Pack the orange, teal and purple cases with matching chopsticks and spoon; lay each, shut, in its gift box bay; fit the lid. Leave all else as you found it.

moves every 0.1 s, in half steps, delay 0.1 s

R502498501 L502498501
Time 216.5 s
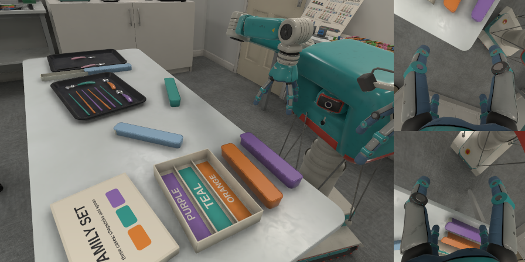C534 R571586427500600501527501404126t500427623i572500623m500572623r428500623e545545493 L590559331499600499473500596126t500573623i573500623m500427623r427500623e656531314

hold
Re500498500 Le503494499
R500500500e501494503 L502498501e504488500
Re501490503 L502500501e507482499
Re501488503 Le507478499
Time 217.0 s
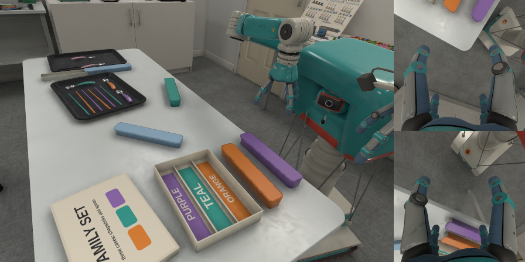C534 R571587427500600501527501404126t500427623i572500623m500572623r428500623e545544494 L590559331499600500473500596126t500573623i573500623m500427623r427500623e656530314

Re503484504 Le509474500
Re503484504 Le509472500
Re503484504 Le509470500
Re503484504 Le507470499
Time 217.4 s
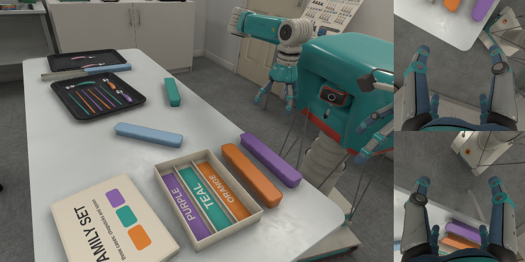C534 R571587427500600501527501404126t500427623i572500623m500572623r428500623e546540494 L590560331500600499474500596126t500573623i573500623m500427623r427500623e658524314

Re504484502 Le507468499
Re504482502 Le507466499
R502498501e504480502 Le507464499
Re504480502 Le506462501
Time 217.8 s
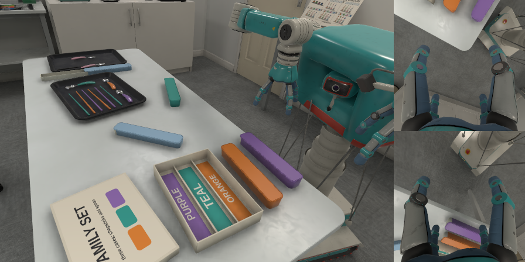C534 R571587427500600501527501404126t500427623i572500623m500572623r428500623e546536495 L590560331500600499474500596126t500573623i573500623m500427623r427500623e660517314

Re504482502 L504496500e504464500
R502496501e504482502 Le504466500
Re502486501 L502496501e502474501
Re502492501 Le500484500
